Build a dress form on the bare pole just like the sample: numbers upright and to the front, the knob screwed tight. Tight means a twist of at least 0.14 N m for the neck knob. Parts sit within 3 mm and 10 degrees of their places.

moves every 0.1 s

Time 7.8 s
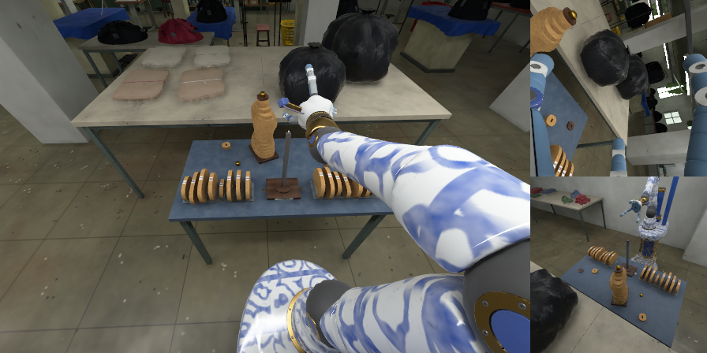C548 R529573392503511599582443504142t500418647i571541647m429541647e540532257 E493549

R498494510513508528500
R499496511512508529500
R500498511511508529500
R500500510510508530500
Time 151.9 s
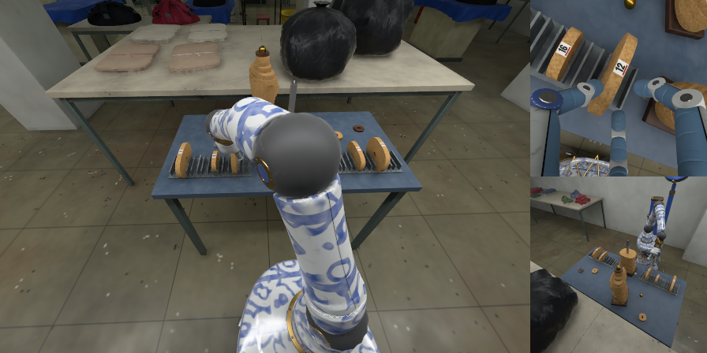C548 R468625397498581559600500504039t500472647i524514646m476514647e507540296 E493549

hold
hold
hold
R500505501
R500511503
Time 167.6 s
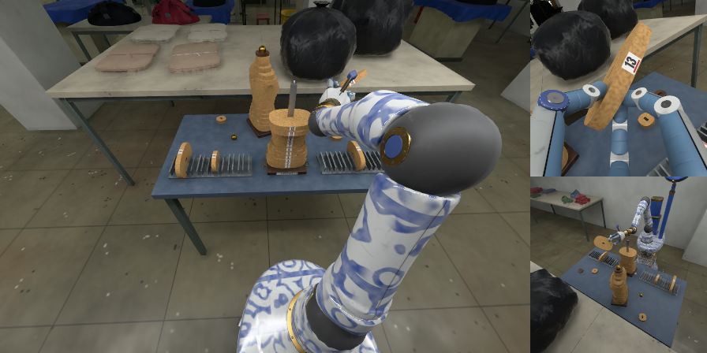C548 R560581419546510588553577464010t500478647i505506644m493506643e542536294 E493549

R456460477519510514500i494482491m505485493
R455462476519509515500
R452465477519508516500t500524487m504485494
R448470479517507515500
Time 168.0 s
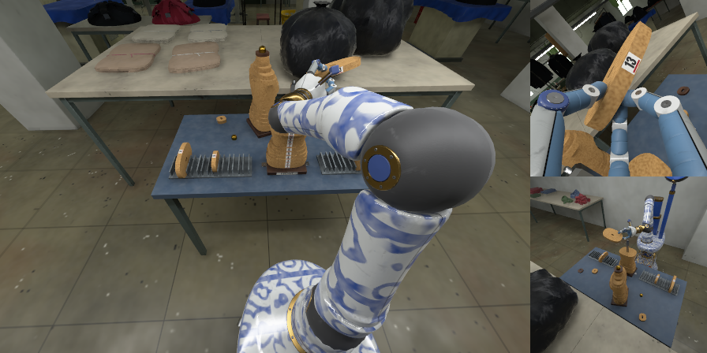C548 R540564408556498583530594483010t500478647i505506644m493506643e533533287 E493549

R444480483515505515500
R441489486514504515500
R446499490512503513500
R456509494508502510500t500525487i495482492m503484494
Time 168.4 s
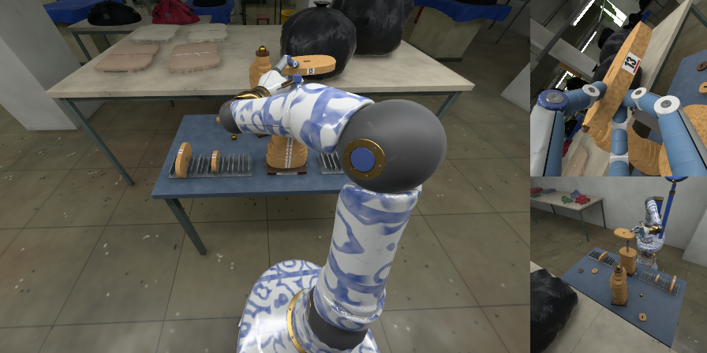C548 R517561402562495579509600500010t500478647i505506644m493506643e530535294 E493549

R471514497505501507500
R486513500
R496508501501500500500e501505511
R499504501
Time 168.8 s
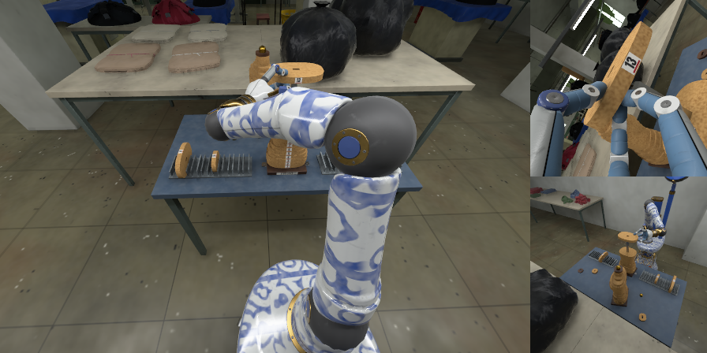C548 R511566401562495578505600503010t500478647i505506644m493505644e528538302 E493549

hold
hold
hold
R501500500
R501502500
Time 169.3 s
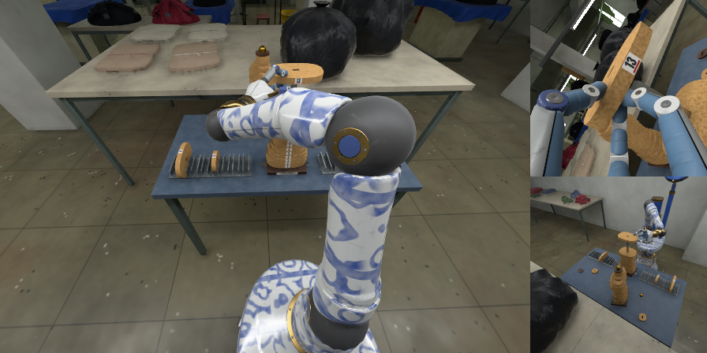C548 R511566401562495578505600503010t500478647i505506644m493505644e528538302 E493549

R501505500499500500500
R500509500
R500512499499500500500
R500516500t500520490i494490494m505492496
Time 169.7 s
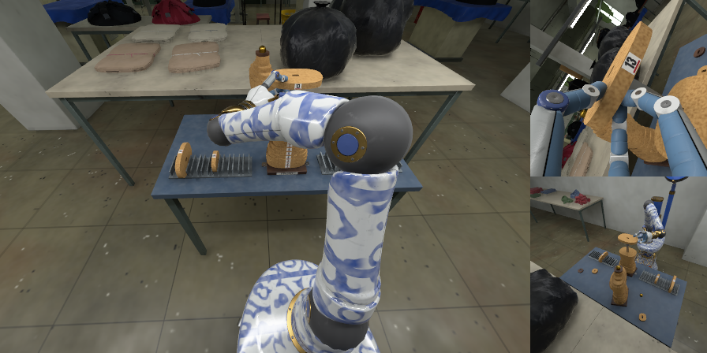C548 R511571401562496578505600501010t500478647i505506644m493505644e528539303 E493549

R500522500t500507498i499496499m501496499
R500529501t500499500i501500500m499500500
R500537501t500498500i501500500m499500500
R501542501i502500500m498501500
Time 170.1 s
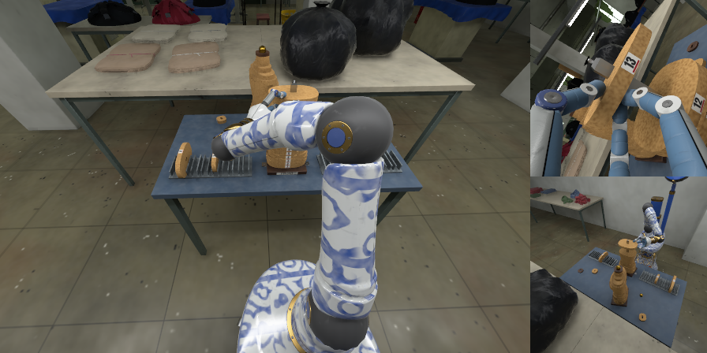C548 R511585401562495578505600502014t500475647i506507645m492507644e527542310 E493549

R500533500t500499500i502501500m498501500
R501519500t500495499i508503500m492504500
R501508500t500492499i517508501m487506502
Rt500495499i516506501
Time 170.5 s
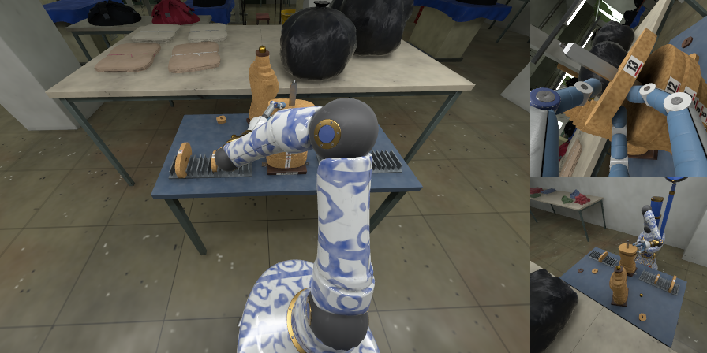C548 R511592401562495578505600502032t500469647i517512645m483511645e526546316 E493549

Rt500499500i514505502m492504502
Rt500503500i505501501m496502501
Rt500504500i501500501
R499500499
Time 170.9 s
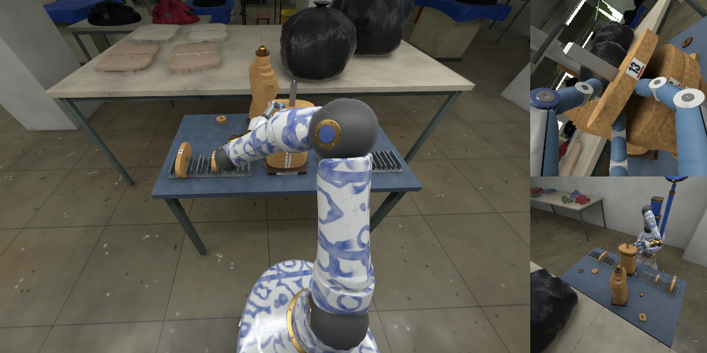C548 R511592401562495578505600502040t500471646i525514646m477513646e527546316 E493549

R498500495m499500500
R497500490
R494499482
R491499477
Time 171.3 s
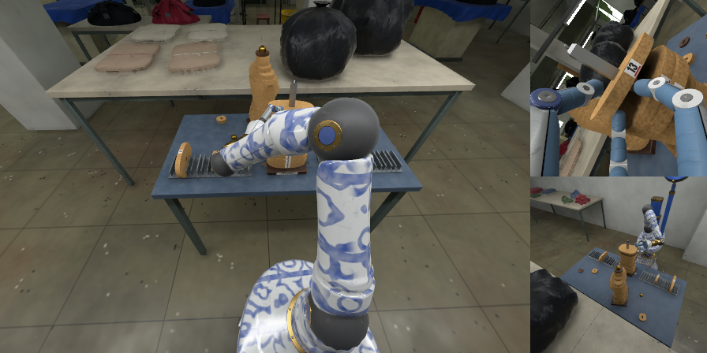C548 R509592395562495579505600502039t500472646i524514647m477514646e526545314 E493549

R487501479499495498500
R482503485499489497500e501494491
R477505495498483495500
R474509506496477493500
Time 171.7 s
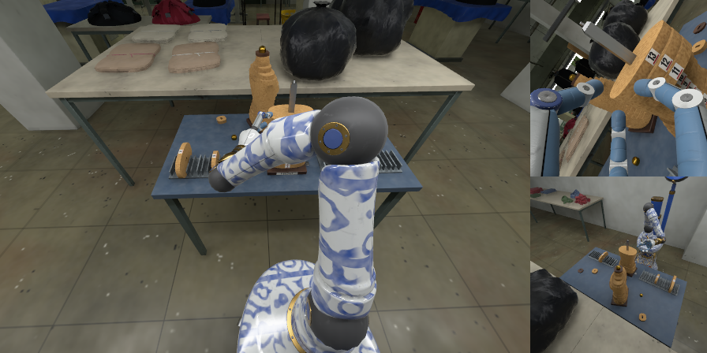C548 R500594391545494589511599501039t500472646i524514647m477513646e526542310 E493549

R472512512495475492500
R471513515495474491500
R471515518494474490500
R471515518492474490500
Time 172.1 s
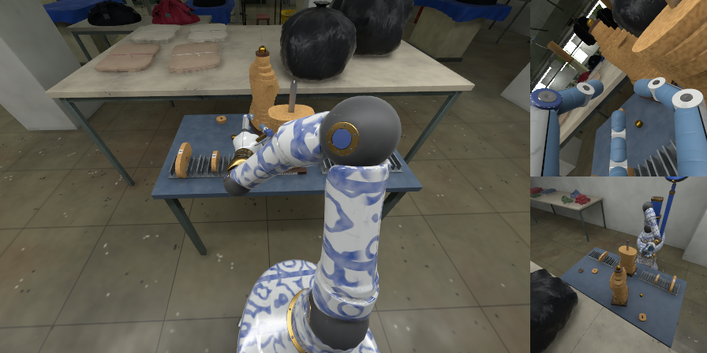C548 R486600399508499600524597499039t500472646i524514647m477513646e528541308 E493549

R471516519491474490500
R471516520491475489500
R471517520491475488500
R469518519490476487500
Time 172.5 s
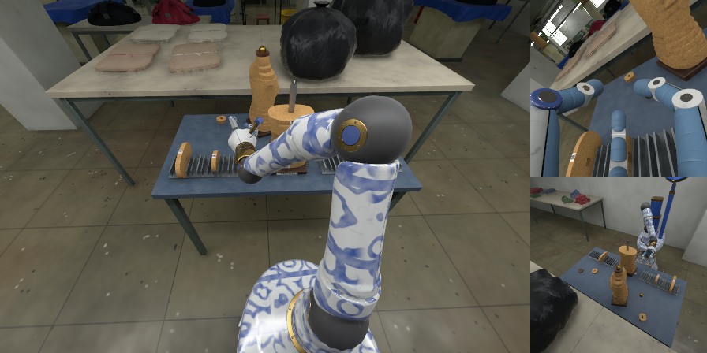C548 R472608407473514595541591498039t500472646i524514647m477513646e533542310 E493549

R468519518490477486500
R468519517490477485500
R467518514489479484500
R464518511489480483500
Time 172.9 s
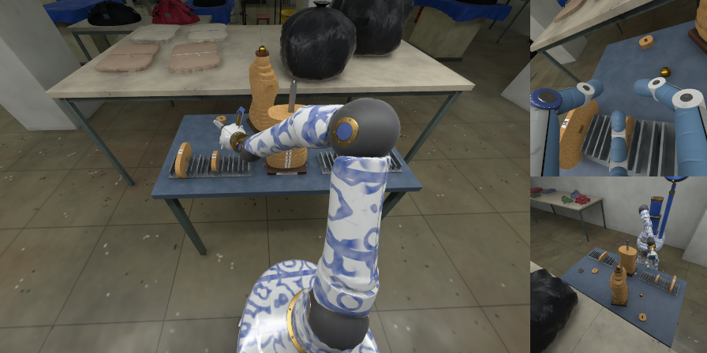C548 R456618413451537579561579501039t500472646i524514647m477513646e534546316 E493549

R462517506489481481500
R462515501489483480500
R460510492490485479500
R460505486492488478500
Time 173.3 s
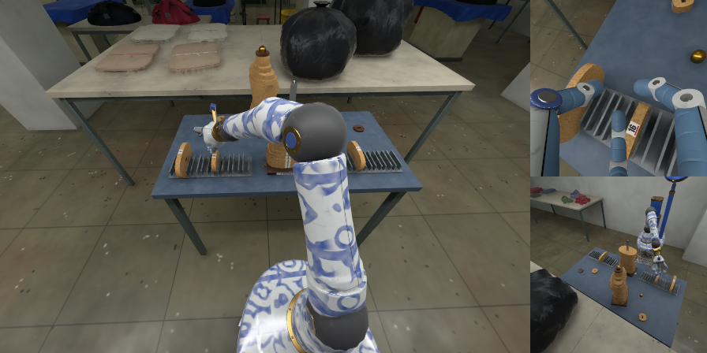C548 R438625411449563559581558508039t500472646i524514647m477513646e516548316 E493549

R461500479494492477500e436505475
R462499474496496475500
R464501471499501473500
R464501468502504473500
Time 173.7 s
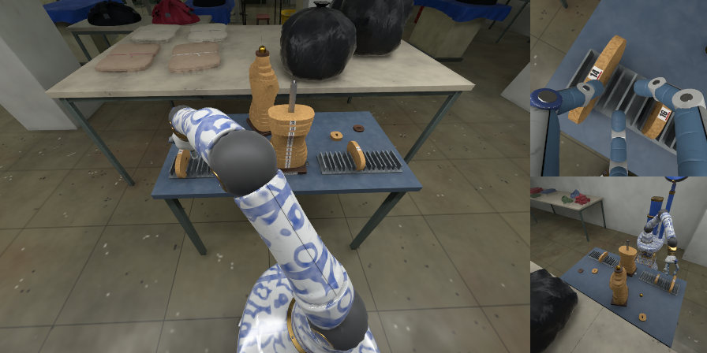C548 R423626399474581553596525510039t500472646i524514647m477513646e490552305 E493549

R469504470504506476500
R475509476505507481500
R484512486505505488500
R493511495503502494500
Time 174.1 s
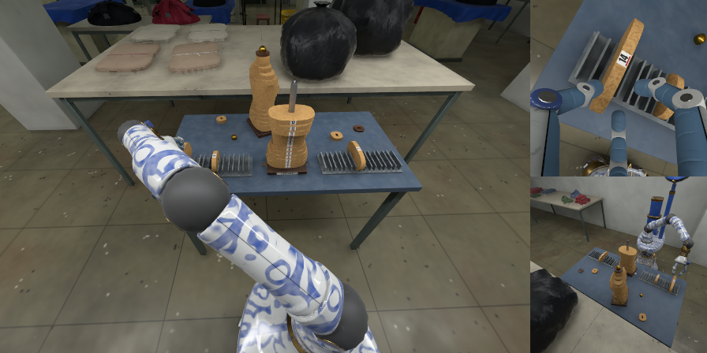C548 R415630391497581559600501504039t500472646i524514647m477513646e472562296 E493549

R498506500501501498500
R500503500
hold
hold
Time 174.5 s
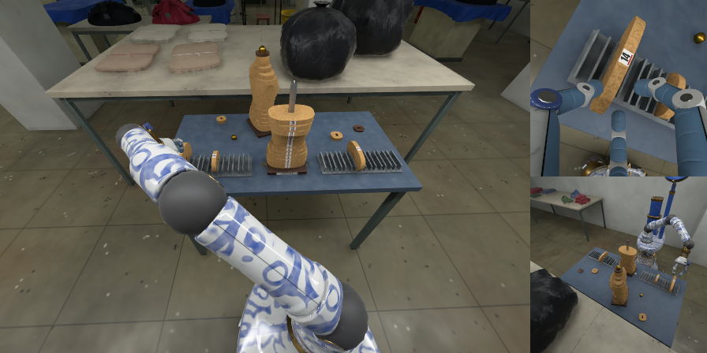C548 R414631391498581559600500504039t500472646i524514647m477513646e471564296 E493549

R501506502
R501512503
R500516504499499500500
R500518505
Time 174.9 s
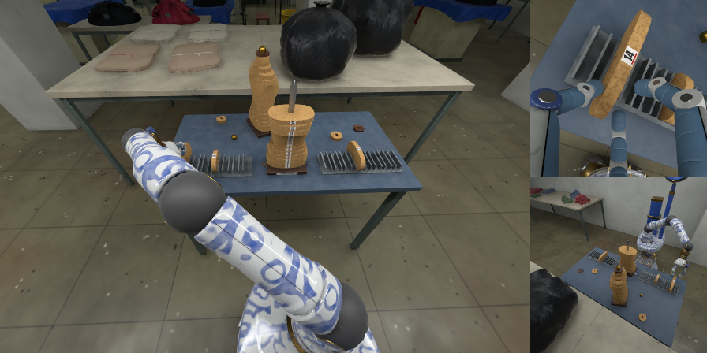C548 R414636392498581559600500504039t500472646i524514647m477513646e470565297 E493549

R500516504
R500512502
R500507501
hold
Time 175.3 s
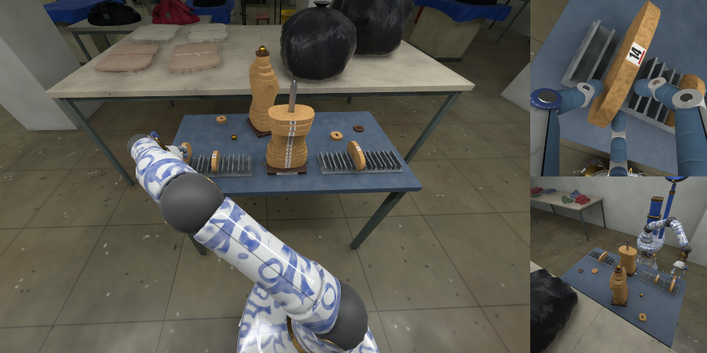C548 R414641393498581558600499504039t500472646i524514647m477513646e469568298 E493549

hold
Rt500502500i498499500m502499500
Rt500504500i496498500m503498500
Rt500504500i496498500
Rt500504500i496498500m503498500
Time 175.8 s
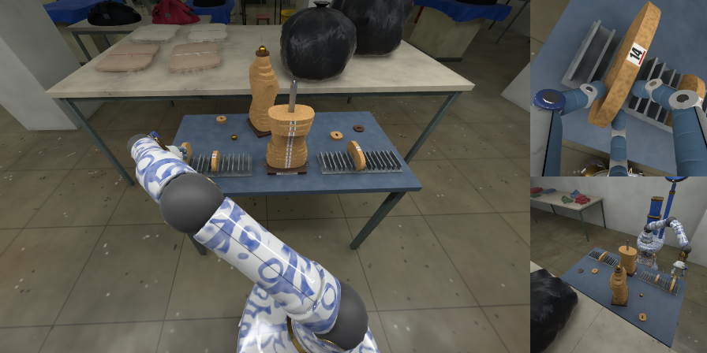C548 R414641393498581558600500504032t500476646i521512647m479512646e469568298 E493549

Rt500504500i496497500m503498500
Rt500504500i496497500m503498500
Rt500505500i496497500m504498500
Rt500499500i495497500
Ri495497499m499501500
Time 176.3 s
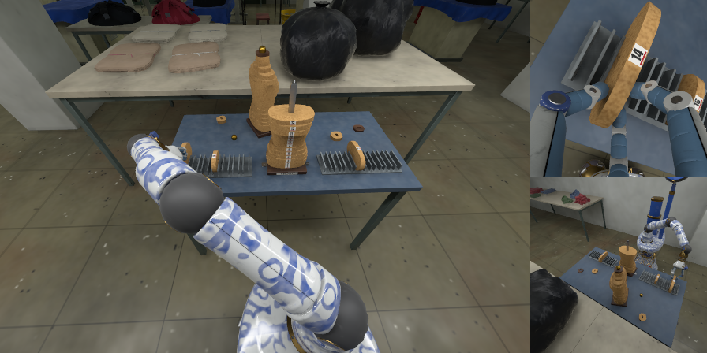C548 R414641393498581558600500504025t500479647i517510647m483510647e469568298 E493549

Ri494496499
Rt500505499i496497498m503498499
Rt500513495i489492493m514492494
Rt500520491i482488487m522487488
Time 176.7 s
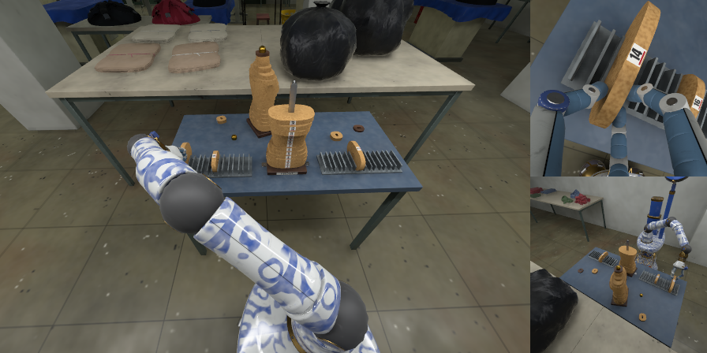C548 R414641393498581558600500504019t500479647i512509646m486509645e469568298 E493549

Rt500521489i480485485m520487487
Rt500522489i486485489m512488491
R501498500t500521489i489485491m508488493
R501493500t500520490i490485491m508487493
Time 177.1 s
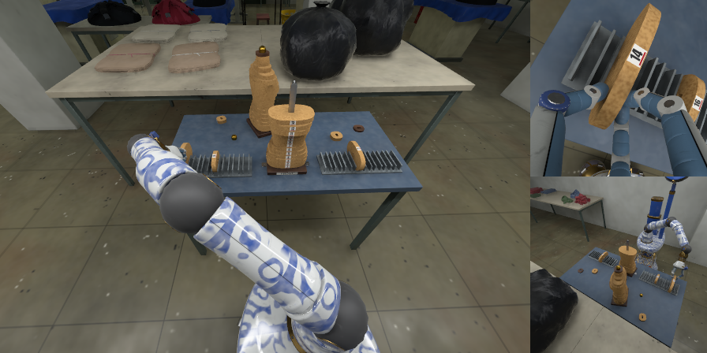C548 R414641393497581558600500505011t500480646i506508643m493508643e469567298 E493549

R501485500i490484491
R502475502501500502500
R505467506501500504500t500521490i491483491m507486493
R513466516502499509500
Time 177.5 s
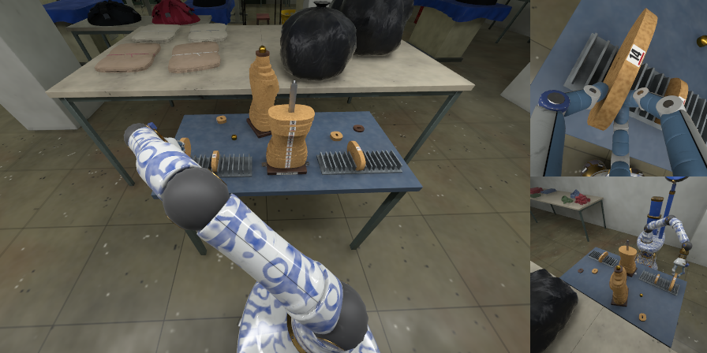C548 R415631394495581559600503505011t500479647i506507644m493507643e472563298 E493549

R520471527504498516500
R527479537506499521500t500522488i493483491m506486493
R531486541508500524500
R532491540510503525500i494483492m505486494
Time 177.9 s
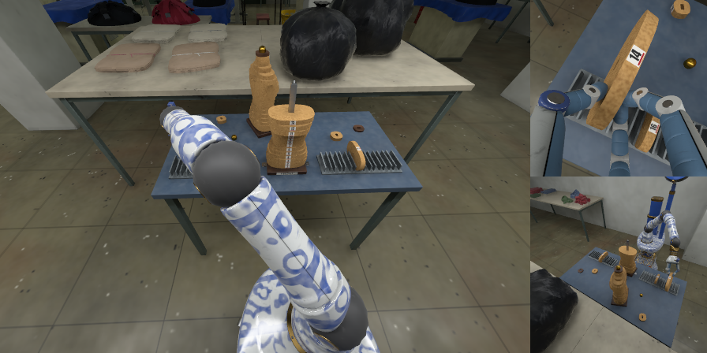C548 R425621409472571565595531507011t500478647i505507644m493506643e486554303 E493549

R533492536512505525500
R534490529513508524500t500523488i495482492m504487494
R535486522513510522500
R535480512513512521500i497482493m503487495
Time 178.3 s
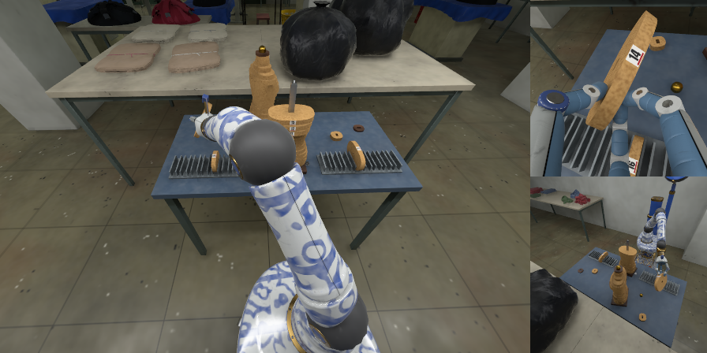C548 R439616423460545580579561505011t500478647i506506644m493506643e498549308 E493549

R538474504513514520500e506490487
R539467497512516519500m502486495e502489480
R539464494512518518500e502488479
R540462492512519516500
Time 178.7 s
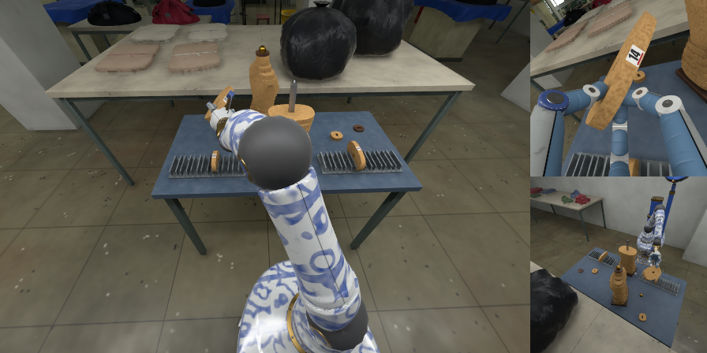C548 R457601423472518594559580502011t500478647i506506644m493506643e501544301 E493549

R539461490512520515500t500524487i497483493m501485495
R539461488511521515500
R539461487510522515500
R540462486510522514500
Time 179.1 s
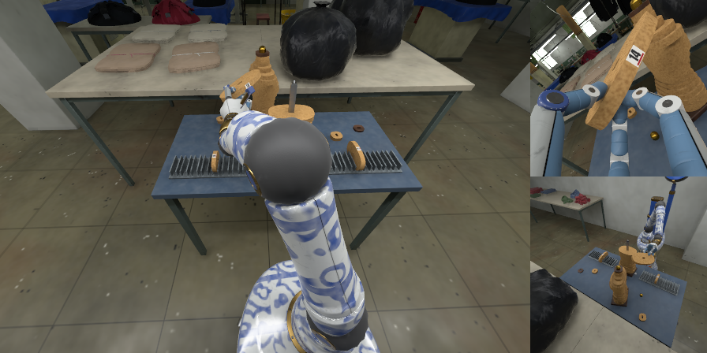C548 R475583418500499600540592501011t500478647i506506643m493506643e504539293 E493549

R539463485510523514500
R539464485508523514500
R538467485507523514500
R538473484505524514500
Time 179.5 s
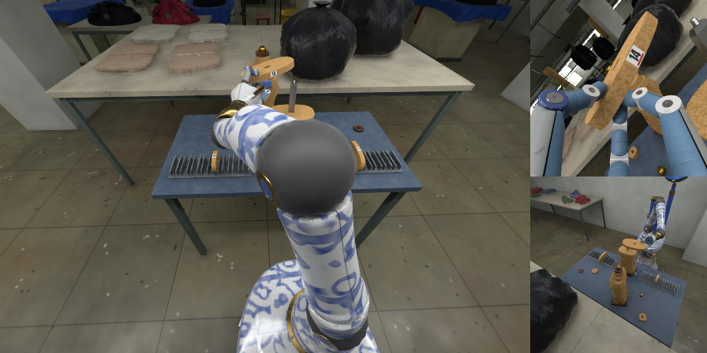C548 R494568411534490594521598503011t500478647i506506643m493506643e508537288 E493549

R535480484503524513500
R528491487502520511500
R520502491501514508500
R510508496501508504500
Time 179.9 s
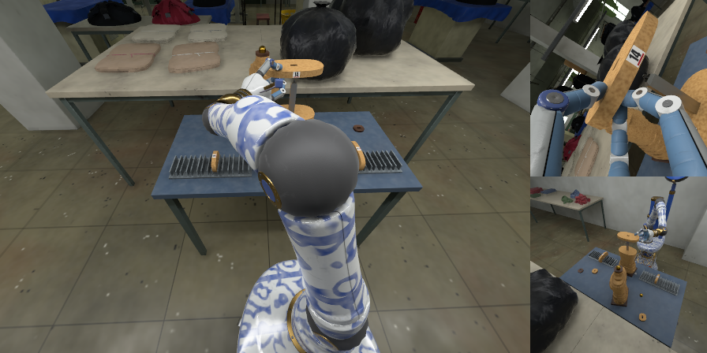C548 R508564404560495580505600502011t500478647i506506643m493506643e508537288 E493549

R503509499
R499505500500501501500t500525486i498483494m501486496
R499501500
hold
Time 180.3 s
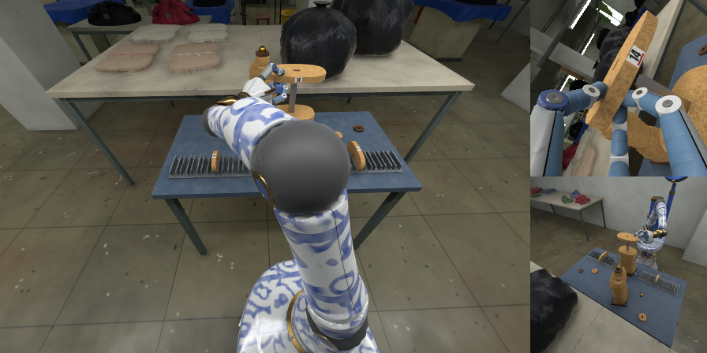C548 R509566404563496578504600502011t500478647i506506644m492506643e506538289 E493549

hold
R500501500500500499500
R499503500499500499500
R499505500499499499500
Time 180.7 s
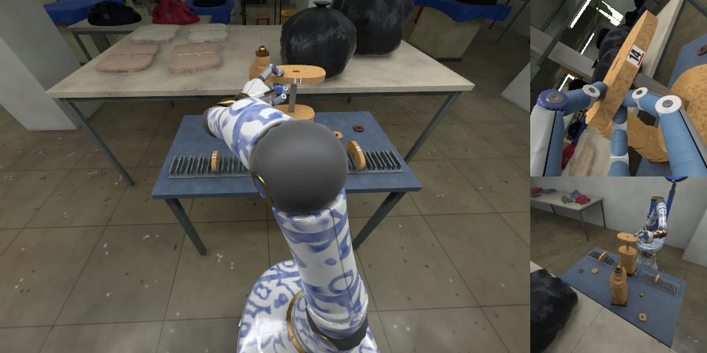C548 R509567404563496578504600501011t500478647i506506644m492506643e506538289 E493549

R499507499499499499500
R500511499
R499514500t500519491i496490496m503492497
R500518501t500507497i499496499m500496499
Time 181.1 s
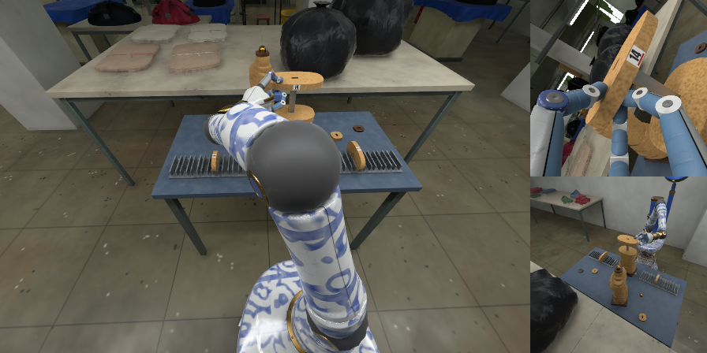C548 R508572404562496578505600501011t500478647i506507644m492506643e505538290 E493549

R500522500t500499500i501500500m499500500e489505504
R500531500t500498500m499500500e485508506
R500536500499500500500t500499500i502501500m498501500
R501528501t500499500i503501500m498501500
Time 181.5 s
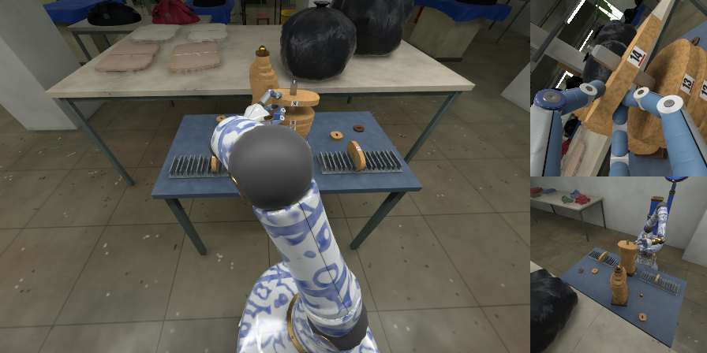C548 R509586404562496578506600500016t500475647i507508644m491507643e499542293 E493549

R500517500t500495500i508504501m492504501
R500507500t500493499i517507502m488505502
Rt500496499i514505502m489505502
Rt500500499m492503502
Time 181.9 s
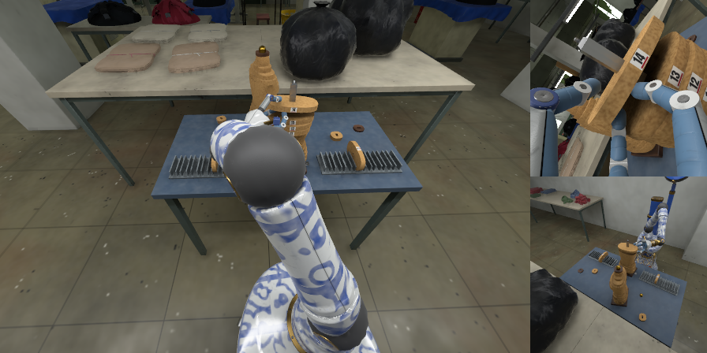C548 R509588404562496578506600500037t500469646i521513646m480512645e497543295 E493549

Rt500503500i504501501m495503502
R500500499m495503502
R499500495
R496500490
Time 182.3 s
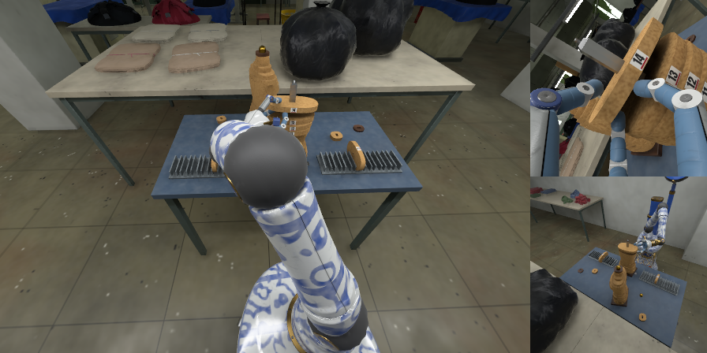C548 R508588402562496578505600500040t500472646i523514646m475514647e498543294 E493549

R494500482
R493501475499500499500m501500499
R497506470495500497500
R505514469490500494500
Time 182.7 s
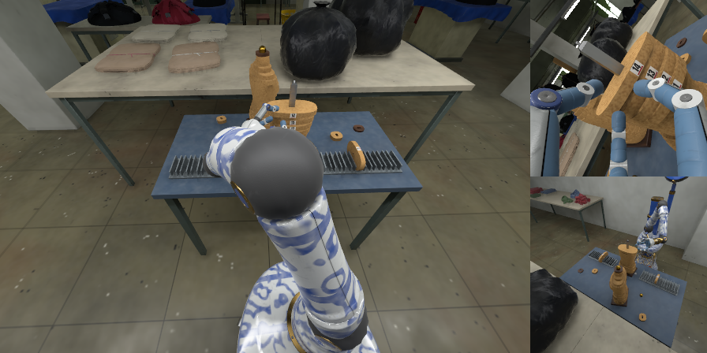C548 R506590391561498579509599495040t500472646i523514646m476514646e501540289 E493549

R518524475484499491500m501499500
R530532483479499488500
R538536491476499487500
R543537497476498486500
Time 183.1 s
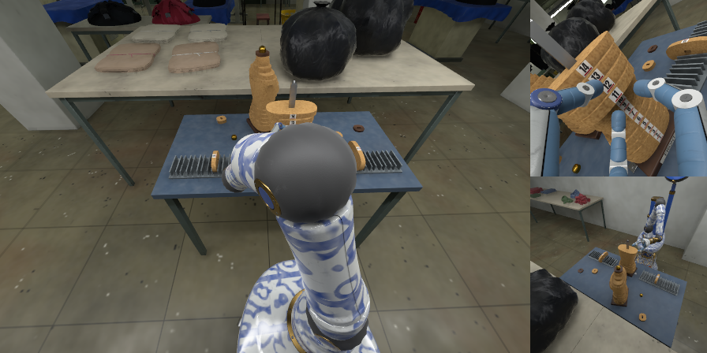C548 R520605385560512579527590465039t500472646i523514646m476514646e507537286 E493549

R545536501476498486500
R545536503476497486500
R544534506476496486500
R544533509477495486500
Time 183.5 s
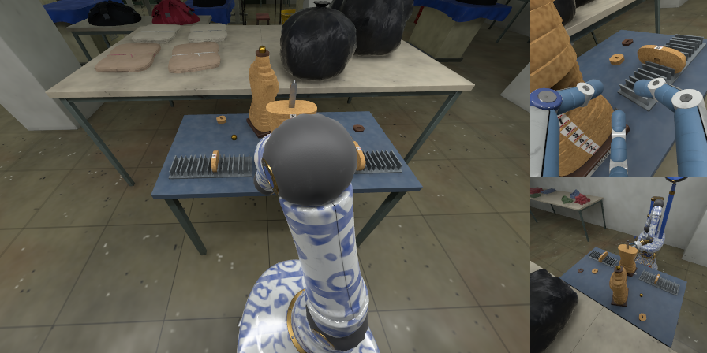C548 R540621387561526575547564439039t500472646i523514646m476513646e509538292 E493549

R543531513477493486500e498508520
R541527517477491487500e499509522
R540524521478490487500
R539522525479488487500
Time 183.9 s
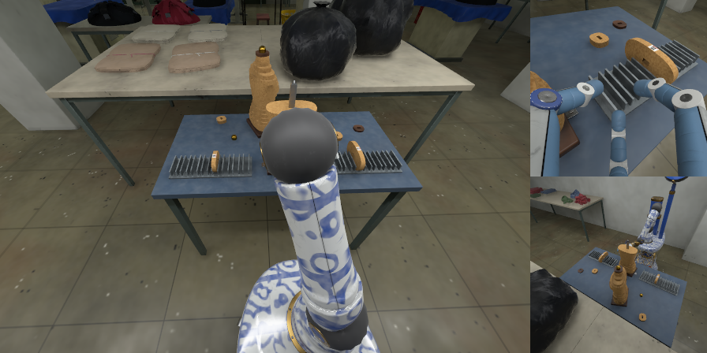C548 R558633395558539571566529430039t500472646i524514646m476513646e508542302 E493549

R537519527479487488500
R536516528479486488500
R533513528479485489500
R530510526479485492500
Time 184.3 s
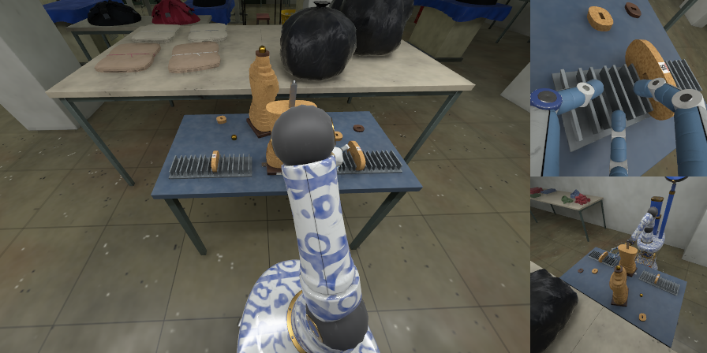C548 R573641407552552568581495442039t500472646i524514646m476513646e512548315 E493549

R526502522479484495500
R524494516479483498500
R523484505480482502500
R523476494482482506500
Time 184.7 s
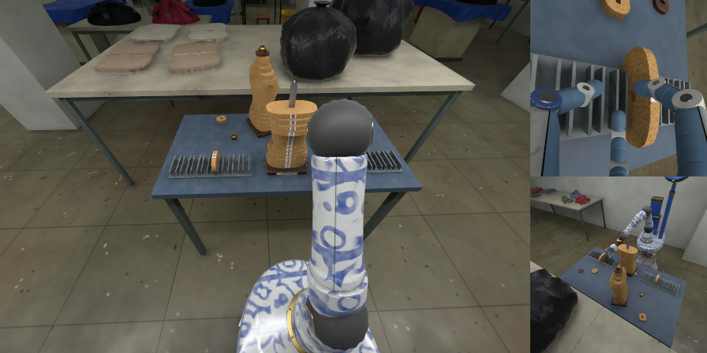C548 R582639411536572559593480468039t500472646i524514646m476513646e526547317 E493549

R526472484487482509500e561482469
R528472478492481511500e557487467
R528478476497482512500
R527488479500483512500
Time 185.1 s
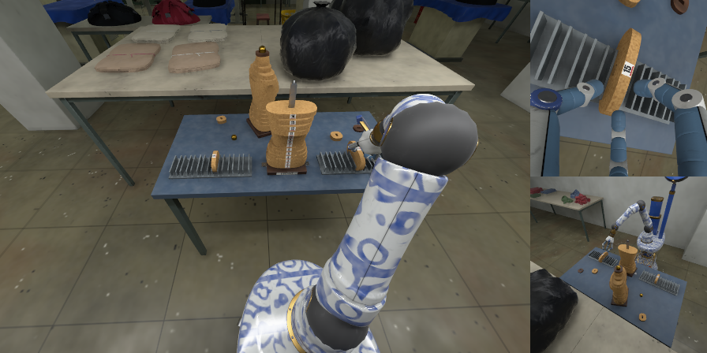C548 R594630402509582557600492495039t500472646i524514646m476513646e549541305 E493549

R522498486502487510500
R512504494502493506500
R504505499
hold
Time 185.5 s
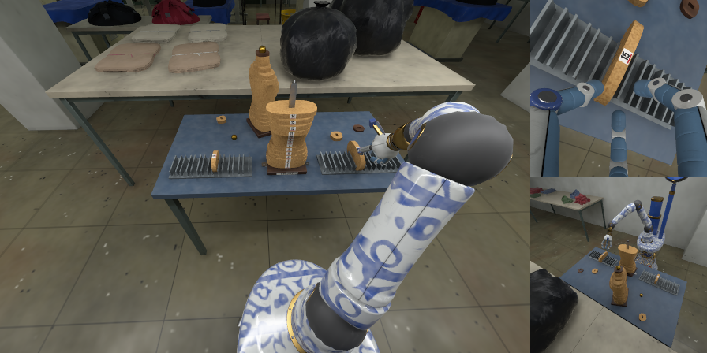C548 R598632399498581558600500504039t500472646i524514646m476513646e558543302 E493549

R501500501501500501500
hold
R500500500
hold
